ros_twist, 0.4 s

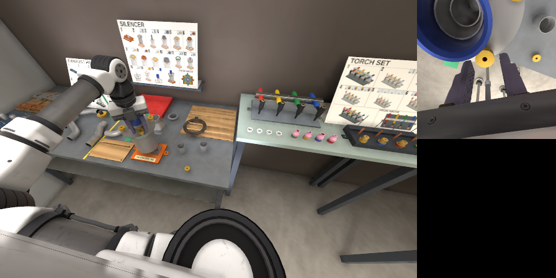R 584 358 220, 0 0 -100, 58 -82 -1, 35. Base. Head 11 49. Camera 247 16 610, 65 13 -75, 20 -98 0

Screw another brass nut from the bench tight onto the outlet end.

twist: {linear: {x: -0.003, y: -0.001, z: 0.002}, angular: {x: 0.01, y: 0.00, z: 2.17}}
gripper: {position: 0.035}
cmd_vel: {linear: {x: 0.000, y: 0.000}, angular: {z: 0.000}}
head: {pan: 0.00, tilt: 0.00}
